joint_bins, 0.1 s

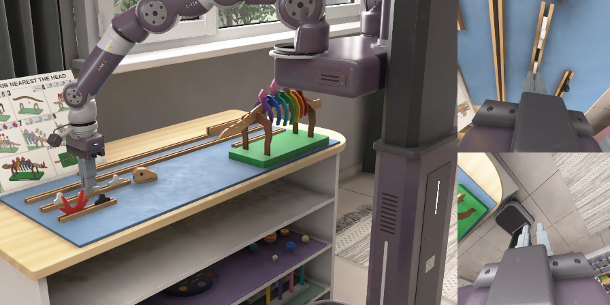R joints 71 -10 52 109 0 28 -43, 145 -439 1009, 0 0 -100, -47 -88 0, 16. L joints 39 76 21 43 1 40 -129, 458 507 782, 0 -1 -100, -100 0 0, 5. Torso joints 780. Base. Camera -695 1192 1280, 66 -68 -31, -72 -69 -2

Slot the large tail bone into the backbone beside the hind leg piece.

128 128 128 128 128 128 128 45 127 119 131 134 128 127 131 0 128 128 128 128
